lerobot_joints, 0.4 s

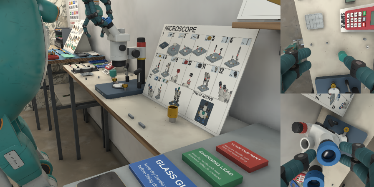R joints 118 46 -85 133 -101 84 87, 367 -37 306, 52 -2 -85, -76 -46 -46, 36, tips 0 -26 146, 12 27 146, -12 26 147. L joints 87 79 -76 109 -81 84 38, 429 294 229, -1 0 -100, 98 -17 -1, 51, tips 0 35 146, 12 -34 146, -12 -33 146. Torso joints 486. Base. Camera 34 -898 305, 46 83 -31, 87 -49 0
{"right_j1.pos": 118.1, "right_j2.pos": 45.8, "right_j3.pos": -84.7, "right_j4.pos": 132.6, "right_j5.pos": -100.5, "right_j6.pos": 84.4, "right_j7.pos": 86.7, "right_grip.pos": 28, "right_thumb_x.pos": 0.0, "right_thumb_y.pos": -26.5, "right_thumb_z.pos": 145.5, "right_index_x.pos": 11.5, "right_index_y.pos": 26.6, "right_index_z.pos": 146.0, "right_middle_x.pos": -11.5, "right_middle_y.pos": 26.1, "right_middle_z.pos": 146.6, "left_j1.pos": 87.3, "left_j2.pos": 78.8, "left_j3.pos": -76.4, "left_j4.pos": 108.6, "left_j5.pos": -81.2, "left_j6.pos": 84.0, "left_j7.pos": 38.5, "left_grip.pos": 41, "left_thumb_x.pos": 0.0, "left_thumb_y.pos": 35.0, "left_thumb_z.pos": 145.5, "left_index_x.pos": 11.5, "left_index_y.pos": -33.6, "left_index_z.pos": 146.2, "left_middle_x.pos": -11.5, "left_middle_y.pos": -33.4, "left_middle_z.pos": 146.1, "t1.pos": 486.0, "forward.pos": 0.0, "left.pos": 0.0, "turn_left.pos": 0.0}

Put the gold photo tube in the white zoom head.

{"right_j1.pos": 118.1, "right_j2.pos": 45.8, "right_j3.pos": -84.7, "right_j4.pos": 132.6, "right_j5.pos": -100.5, "right_j6.pos": 84.5, "right_j7.pos": 86.7, "right_grip.pos": 41, "right_thumb_x.pos": 0.0, "right_thumb_y.pos": -35.6, "right_thumb_z.pos": 145.5, "right_index_x.pos": 11.5, "right_index_y.pos": 34.2, "right_index_z.pos": 146.2, "right_middle_x.pos": -11.5, "right_middle_y.pos": 34.7, "right_middle_z.pos": 146.6, "left_j1.pos": 87.3, "left_j2.pos": 78.7, "left_j3.pos": -76.4, "left_j4.pos": 108.6, "left_j5.pos": -81.2, "left_j6.pos": 84.0, "left_j7.pos": 38.4, "left_grip.pos": 41, "left_thumb_x.pos": 0.0, "left_thumb_y.pos": 34.7, "left_thumb_z.pos": 145.5, "left_index_x.pos": 11.5, "left_index_y.pos": -34.0, "left_index_z.pos": 146.3, "left_middle_x.pos": -11.5, "left_middle_y.pos": -33.8, "left_middle_z.pos": 146.2, "t1.pos": 486.1, "forward.pos": 0.0, "left.pos": 0.0, "turn_left.pos": 0.0}
